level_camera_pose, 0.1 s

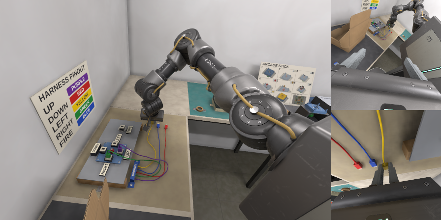R -18 565 642, 1 88 47, -100 0 3, 15. L 137 237 -168, -19 44 88, 89 -30 34, 110. Base. Camera 1418, 6 60 80, 100 -10 0
R495641410501588547400500503015 L534559208481544588589470534110 B500500500

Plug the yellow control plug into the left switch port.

R493634408501595531400500503000 L535559208
